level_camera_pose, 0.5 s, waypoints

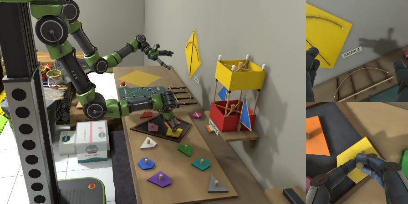R 136 800 1293, 37 92 14, 52 -8 -85, 2, tips 0 -9 145, 12 7 146, -12 13 146. L 131 583 1790, 94 35 0, -14 36 -92, 126, tips 0 75 145, 12 -74 147, -12 -74 147. Base. Camera 866, 1 45 89, 100 -3 0
R534700573537592514552492415002t500500500i500500500m500500500 L533646698594535500486536408126t500500500i500500500m500500500 B500500500

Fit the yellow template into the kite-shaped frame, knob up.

R533701573530595513554495416000t500504498i500499499m500493497
